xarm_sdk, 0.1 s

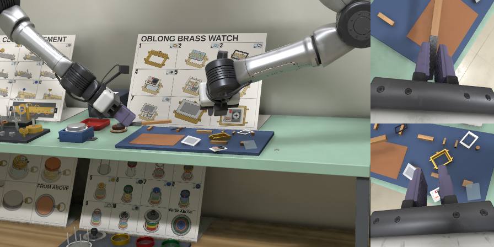R 193 -116 969, 75 33 -57, 40 -92 0, 21. L 224 149 921, 31 -66 -69, -90 -44 2, 12. Base. Camera -1285 -562 1331, 91 33 -25, 33 -94 -5
right.set_servo_cartesian([193.1, -115.8, 968.9, 180.0, -55.0, 23.8])
right.set_gripper_position(189)
left.set_servo_cartesian([223.6, 148.8, 920.7, 178.7, -46.5, -63.0])
left.set_gripper_position(107)
base.move(0.0, 0.0, 0.0)

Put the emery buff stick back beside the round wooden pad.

right.set_servo_cartesian([192.9, -115.7, 969.0, 180.0, -55.0, 23.8])
left.set_servo_cartesian([228.3, 146.6, 921.8, 178.2, -46.4, -52.5])
left.set_gripper_position(0)
base.move(0.0, -0.1, 0.0)
